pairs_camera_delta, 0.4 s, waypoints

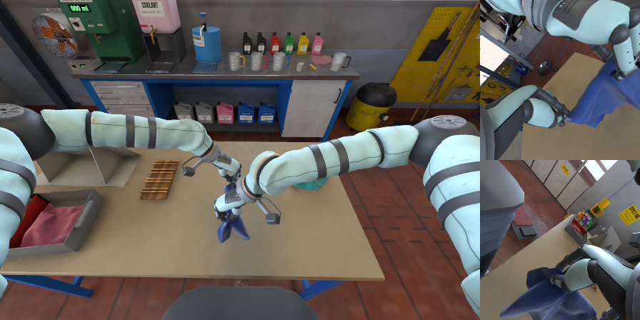R -30 157 495, 0 69 73, -100 1 0, 0, tips 14 35 104, 17 48 105, 1 45 104. L -29 68 576, 0 69 72, -100 0 0, 0, tips 12 -44 101, 19 -45 106, 4 -34 99. Base. Head 0 45. Camera 1504, 0 -69 -72

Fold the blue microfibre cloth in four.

R: position x=+12 y=-11 z=-7 rotation rx=-0.2 ry=-1.1 rz=-1.1 thumb thumb_x=+4 thumb_y=+33 thumb_z=-20 index index_x=-1 index_y=-22 index_z=-12 middle middle_x=+3 middle_y=-10 middle_z=-5 | L: position x=+8 y=-11 z=-4 rotation rx=-0.2 ry=-0.9 rz=-1.0 thumb thumb_x=+6 thumb_y=-26 thumb_z=-19 index index_x=-4 index_y=+26 index_z=-16 middle middle_x=+1 middle_y=+1 middle_z=-1 | base forward=+0 left=-1 turn_left=+0.0
